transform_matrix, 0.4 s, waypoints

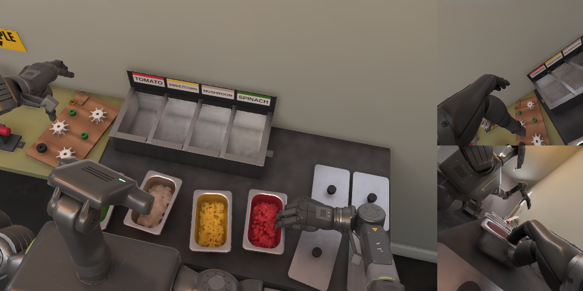R 335 -346 52, -4 70 -71, -4 71 71, 2, tips 15 38 123, 23 55 124, 6 54 125, -10 40 64, -21 39 58. L 433 247 313, 26 0 -97, -97 0 -26, 96, tips 15 12 123, 21 -106 124, 4 -106 125, -13 -107 122, -28 -104 102. Base. Camera -112 -269 1077, 53 12 -84, 22 -97 1
right matrix: -0.998 -0.043 -0.044 0.335 -0.062 0.707 0.704 -0.346 0.001 0.705 -0.709 0.052; gripper: 0.002; thumb: 0.015 0.038 0.123; index: 0.023 0.055 0.124; middle: 0.006 0.054 0.125; ring: -0.010 0.040 0.064; little: -0.021 0.039 0.058
left matrix: -0.001 -0.966 0.257 0.433 -1.000 0.001 -0.001 0.247 0.001 -0.257 -0.966 0.313; gripper: 0.096; thumb: 0.015 0.012 0.123; index: 0.021 -0.106 0.124; middle: 0.004 -0.106 0.125; ring: -0.013 -0.107 0.122; little: -0.028 -0.104 0.102
base: 0.000 0.000 0.000

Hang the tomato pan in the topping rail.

right matrix: -0.998 -0.044 -0.044 0.336 -0.062 0.706 0.706 -0.345 0.000 0.707 -0.707 0.060; gripper: 0.000; thumb: 0.017 0.053 0.117; index: 0.021 0.047 0.121; middle: 0.005 0.043 0.120; ring: -0.010 0.040 0.059; little: -0.021 0.040 0.055
left matrix: -0.001 -0.969 0.246 0.432 -1.000 0.000 0.000 0.247 0.000 -0.246 -0.969 0.313
